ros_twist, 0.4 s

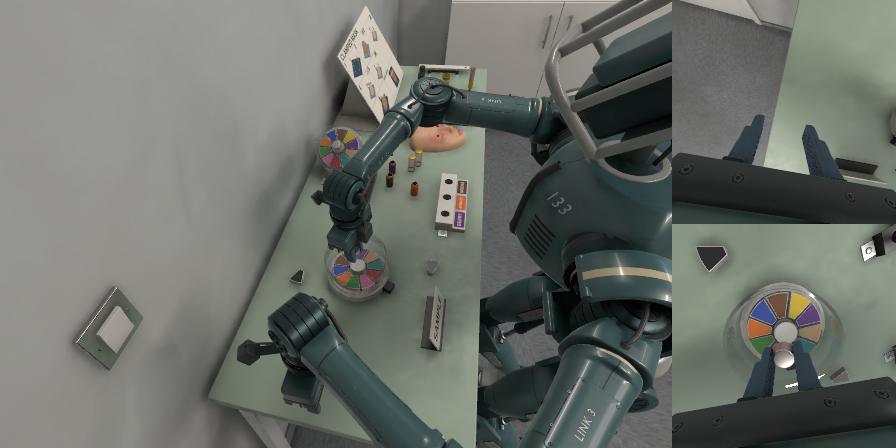R 473 36 909, -3 -10 -99, -25 -96 11, 23. L 450 369 970, 0 0 -100, 0 -100 0, 47. Base. Camera 305 584 1620, 24 -64 -73, -96 -26 -9

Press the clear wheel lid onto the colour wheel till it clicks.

right_twist: {linear: {x: -0.001, y: 0.000, z: -0.030}, angular: {x: 0.00, y: 0.00, z: 0.00}}
right_gripper: {position: 0.013}
left_twist: {linear: {x: 0.000, y: 0.000, z: 0.000}, angular: {x: 0.00, y: 0.00, z: 0.00}}
left_gripper: {position: 0.047}
cmd_vel: {linear: {x: 0.000, y: 0.000}, angular: {z: 0.000}}
